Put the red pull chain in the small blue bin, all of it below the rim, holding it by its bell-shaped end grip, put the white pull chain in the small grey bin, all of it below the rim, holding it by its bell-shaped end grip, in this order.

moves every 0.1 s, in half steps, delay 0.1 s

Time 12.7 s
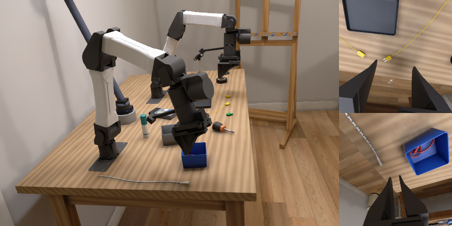C523 R501617454522597491534501594017 L549611619499600499526501597075

R482548444
R493538466
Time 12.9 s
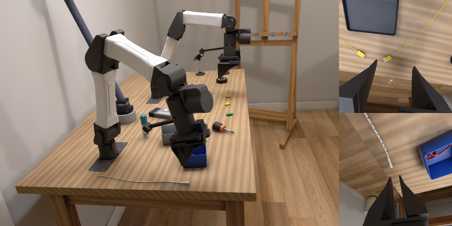C523 R498622447520598493530501595017 L549611619499600499526501597075

R498526483
R496520496
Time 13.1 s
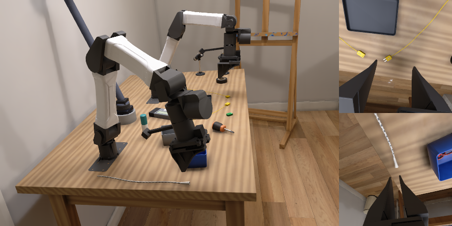C523 R498624443521598493529501596017 L549611619499600499526501597075

hold
hold
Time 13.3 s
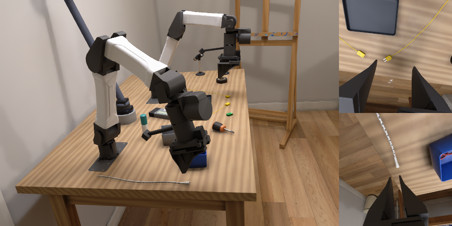C523 R498625442521597493529501596017 L549611619499600499526501597075

hold
hold
